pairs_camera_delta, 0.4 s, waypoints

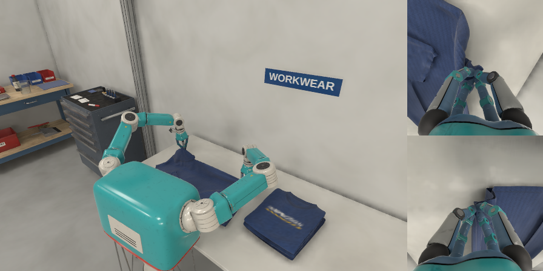R 253 267 1440, 3 87 49, -98 12 -14, 1, tips 0 -5 124, 10 0 124, 0 9 125, -7 0 126. L -130 72 1663, 13 79 60, -20 -58 79, 0, tips 0 6 124, 9 0 124, 0 -8 124, -4 0 127. Base. Camera 1014, -4 -88 -48

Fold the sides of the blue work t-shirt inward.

R: position x=-1 y=+1 z=-2 grip=-1 thumb thumb_x=+0 thumb_y=+27 thumb_z=-19 index index_x=-35 index_y=+0 index_z=-29 middle middle_x=+0 middle_y=-36 middle_z=-31 ring ring_x=+36 ring_y=+0 ring_z=-32 | L: position x=-3 y=+1 z=-2 rotation rx=-0.4 ry=-0.2 rz=+0.4 grip=-1 thumb thumb_x=+0 thumb_y=-24 thumb_z=-18 index index_x=-34 index_y=+0 index_z=-29 middle middle_x=+0 middle_y=+35 middle_z=-29 ring ring_x=+40 ring_y=+0 ring_z=-33
